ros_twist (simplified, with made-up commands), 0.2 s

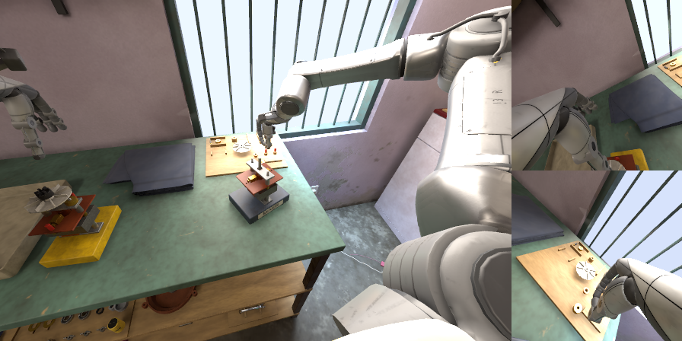R 641 -339 111, 2 0 -100, 100 -4 2, 0, tips 19 45 122, 20 58 124, 7 47 73, -11 45 65. L 658 190 276, 0 0 -100, -100 0 0, 104, tips 9 10 133, 25 -112 135, 6 -113 135, -11 -113 131. Base. Head -27 41. Camera 131 -39 496, 67 -35 -65, -46 -89 0

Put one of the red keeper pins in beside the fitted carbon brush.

right_twist: {linear: {x: 0.137, y: -0.132, z: -0.114}, angular: {x: -0.01, y: 0.01, z: -0.16}}
right_gripper: {position: 0.000}
right_thumb: {thumb_x: 0.000, thumb_y: 0.000, thumb_z: 0.000}
right_index: {index_x: 0.000, index_y: 0.000, index_z: 0.000}
right_middle: {middle_x: 0.000, middle_y: 0.000, middle_z: 0.000}
right_ring: {ring_x: 0.000, ring_y: 0.000, ring_z: 0.000}
left_twist: {linear: {x: -0.001, y: -0.002, z: 0.001}, angular: {x: 0.00, y: 0.00, z: 0.00}}
left_gripper: {position: 0.104}
left_thumb: {thumb_x: 0.000, thumb_y: 0.000, thumb_z: 0.000}
left_index: {index_x: 0.000, index_y: 0.000, index_z: 0.000}
left_middle: {middle_x: 0.000, middle_y: 0.000, middle_z: 0.000}
left_ring: {ring_x: 0.000, ring_y: 0.000, ring_z: 0.000}
cmd_vel: {linear: {x: 0.000, y: 0.000}, angular: {z: 0.00}}
head: {pan: 0.00, tilt: 0.00}
